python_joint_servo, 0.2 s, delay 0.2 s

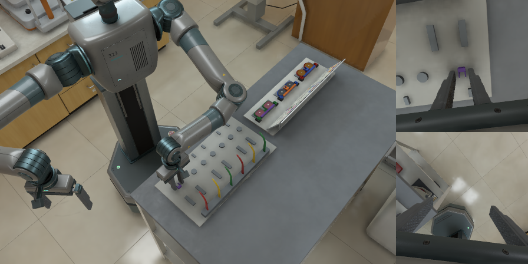R joints 112 73 -98 110 -79 100 -103, 503 -469 266, 0 1 -100, -64 -77 0, 128. L joints 70 4 -82 90 70 -96 94, 543 -99 23, 0 0 -100, 17 -99 0, 29. Torso joints 738. Base. Camera 1179 -359 1316, -50 30 -81, 59 80 -7
right.servo_j([1.962, 1.277, -1.706, 1.912, -1.382, 1.754, -1.798])
right.gripper.move(0.128)
left.servo_j([1.220, 0.065, -1.437, 1.579, 1.217, -1.673, 1.643])
left.gripper.move(0.029)
torso.move(0.738)
base.move(0.000, 0.000, 0.000)

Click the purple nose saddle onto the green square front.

left.servo_j([1.220, 0.063, -1.437, 1.576, 1.218, -1.673, 1.641])
left.gripper.move(0.000)
